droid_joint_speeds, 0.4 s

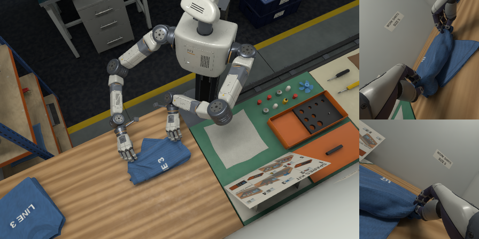R joints 45 45 -54 81 119 -17 -55, 685 -168 857, 43 49 -76, 62 45 64, 0, tips 15 45 122, 24 56 125, 4 56 126, -13 50 122, -27 51 110. L joints 90 -1 -118 106 38 -110 116, 501 -6 858, 33 38 -86, -91 -11 -40, 2, tips 17 -44 122, 21 -62 126, 4 -60 126, -13 -54 122, -28 -55 109. Torso joints 641. Base. Camera 952 256 2201, -38 -19 -91, -36 93 -4

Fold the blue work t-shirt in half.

[-0.12, 0.18, 0.06, 0.15, 0.05, -0.02, -0.02, 1.00, 0.000, 0.000, 0.000, 0.000, 0.000, 0.000, 0.000, 0.000, 0.000, 0.000, 0.000, 0.000, 0.000, 0.000, 0.000, -0.27, -0.03, 0.25, -0.03, -0.16, -0.19, -0.15, 1.00, 0.000, 0.000, 0.000, 0.000, 0.000, 0.000, 0.000, 0.000, 0.000, 0.000, 0.000, 0.000, 0.000, 0.000, 0.000, -0.002, 0.000, 0.000, 0.000]
